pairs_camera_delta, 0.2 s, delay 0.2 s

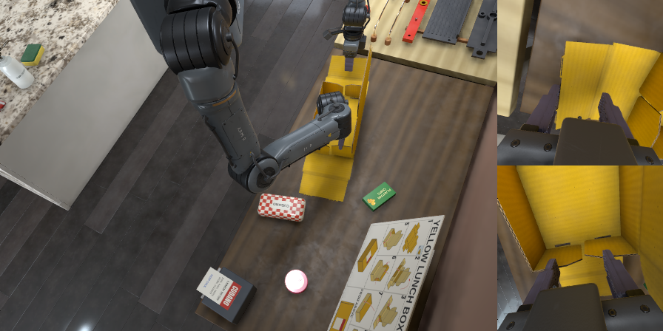R 265 -77 1273, 16 45 88, 94 19 -27, 66. L 379 -390 1444, 15 49 86, -29 85 -44, 60. Base. Camera 2015, -17 -45 -88

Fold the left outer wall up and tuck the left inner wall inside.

R: position x=+3 y=+4 z=+5 rotation rx=-0.1 ry=+0.6 rz=+0.1 grip=-1 | L: position x=-21 y=+38 z=-48 rotation rx=-5.8 ry=-1.2 rz=+1.4 grip=-1 | base forward=+0 left=+0 turn_left=+0.0
